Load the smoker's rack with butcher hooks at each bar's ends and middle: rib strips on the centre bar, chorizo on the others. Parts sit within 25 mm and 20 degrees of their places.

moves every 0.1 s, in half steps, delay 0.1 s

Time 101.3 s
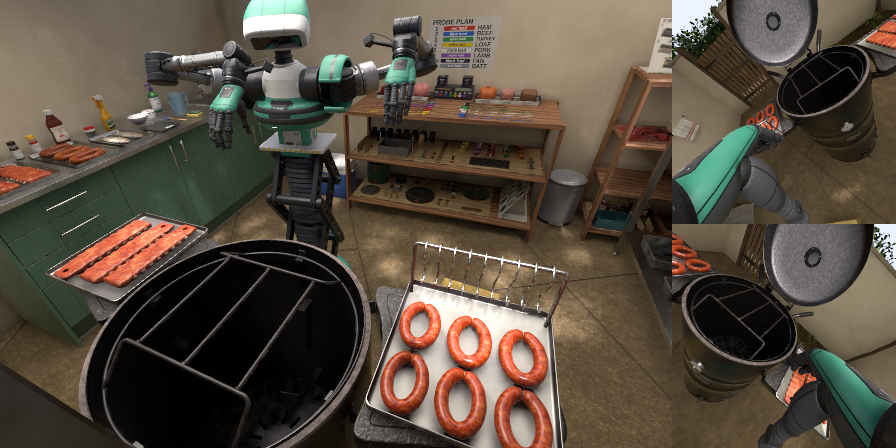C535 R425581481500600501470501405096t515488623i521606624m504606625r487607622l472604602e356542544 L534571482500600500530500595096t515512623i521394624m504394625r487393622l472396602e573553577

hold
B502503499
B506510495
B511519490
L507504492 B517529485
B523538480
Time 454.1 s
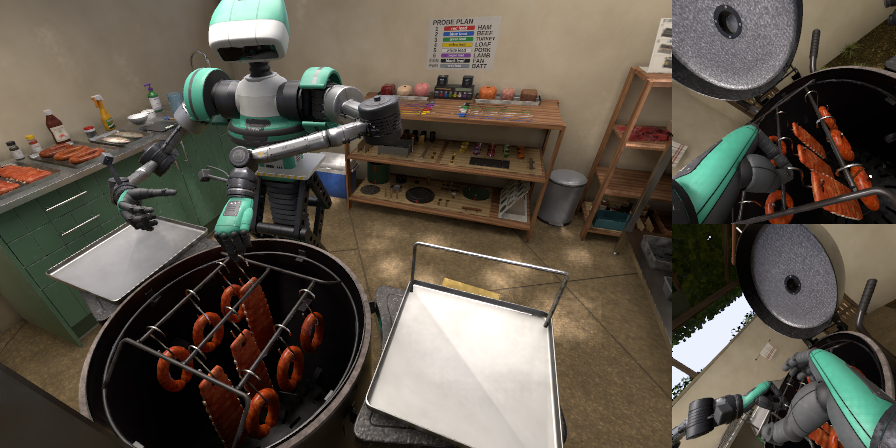C535 R389598422599495489489498401081t515499624i521595626m504595625r487595622l472596606e331615534 L434623398504599490524509597000t514459625i517451625m506455563r490457556l478458550e522563444

hold
hold
hold
L499494503
hold
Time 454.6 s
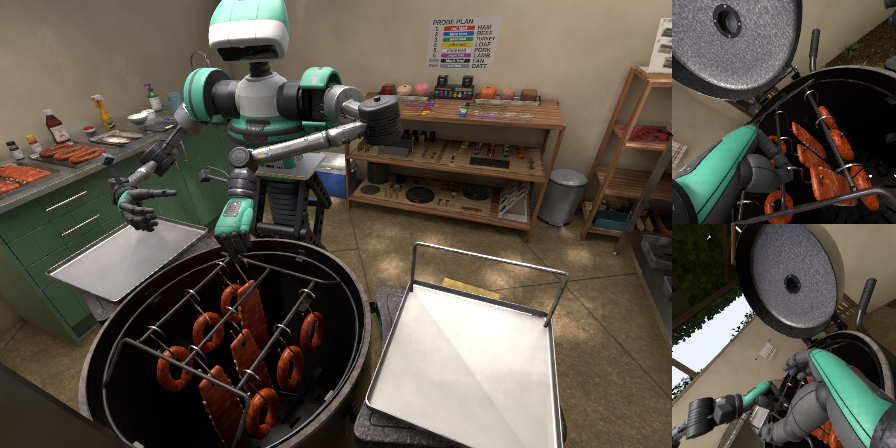C535 R389598422599495489489499401081t515499624i521595626m504595625r487595622l472596606e331615534 L434624398504599490524509597000t514459625i517451625m506455563r490457556l478458550e521563444

hold
hold
hold
hold
hold
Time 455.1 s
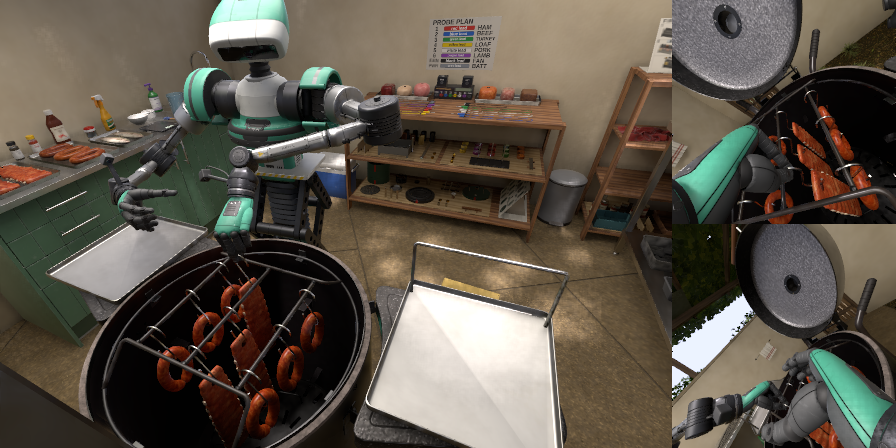C535 R389598422599495489489499401081t515499624i521595626m504595625r487595622l472596606e331615534 L434623399504599490524509597000t514459625i517451625m506455563r490457556l478458550e522563444

L504502500500496500500t504484494i502510496
L509508499500494500500
L515514498500492500500
L521516497500490500500
L530512492499492498500
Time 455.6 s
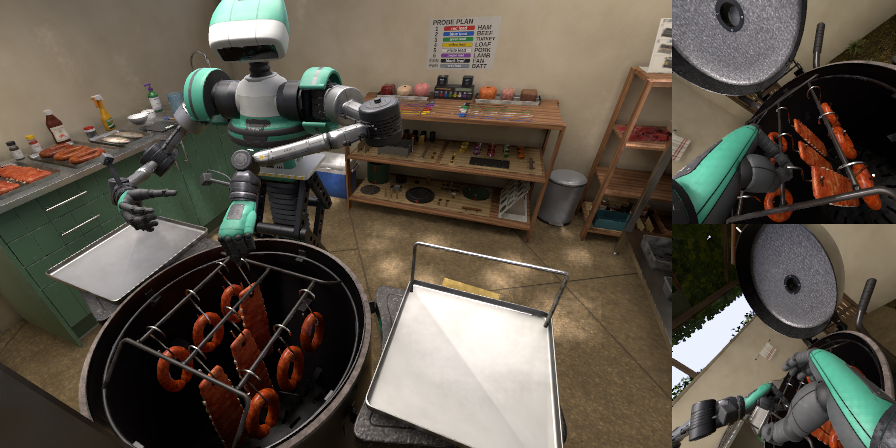C535 R389598422599495489489499401081t515499624i521595626m504595625r487595622l472596606e331615534 L436626398505599490519509598000t514457624i519450625m506455563r490457556l478458550e522564444

L536506486499496498500
L532506488500498500500
L526510492
L513520495
L503530498
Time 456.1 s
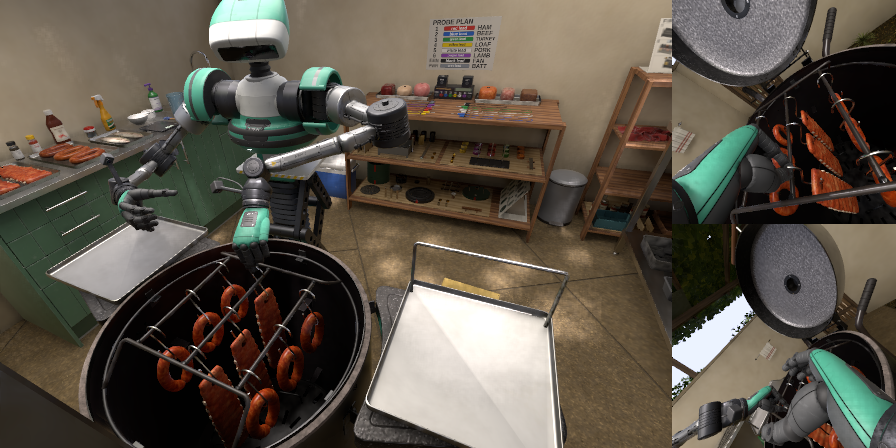C535 R390598422599495489489499401081t515499624i521595626m504595625r487595622l472596606e331615534 L444630395505599490516509598000t514457624i519450625m506455563r490457556l478458550e527566447

L497532502
L493528504e490506494
L491520505e490502494
L493516504t503490497i500510497e487502494
L494510506t502498499i499503499m500501504r500501502l501502502e494504497
